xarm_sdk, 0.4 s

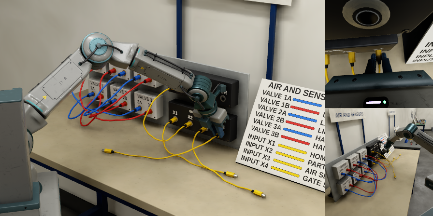R 250 -690 78, 30 -40 -87, -79 -61 1, 14. Base. Camera -1398 -139 847, 91 -19 -36, -21 -98 -1
arm.set_servo_cartesian([250.1, -689.6, 77.7, 179.3, -30.0, -52.2])
arm.set_gripper_position(105)
base.move(0.0, 0.0, 0.0)

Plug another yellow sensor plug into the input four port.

arm.set_servo_cartesian([248.1, -688.7, 77.5, 179.4, -30.1, -52.2])
arm.set_gripper_position(190)
